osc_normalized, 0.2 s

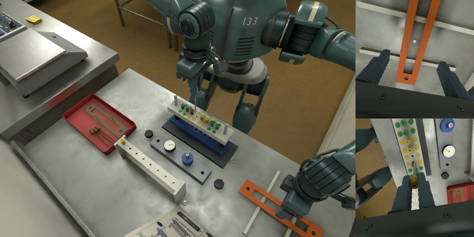R 347 -9 281, 0 0 -100, 98 -19 0, 11. L 479 340 102, 0 -2 -100, 98 -19 1, 79. Base. Camera 741 172 730, -49 -32 -81, -47 88 -6

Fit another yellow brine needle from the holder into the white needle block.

[-0.028, 0.019, -0.068, 0.000, 0.000, 0.000, 0.99, 0.000, 0.000, 0.000, 0.000, 0.000, 0.000, -0.43, 0.000, 0.000, 0.000]
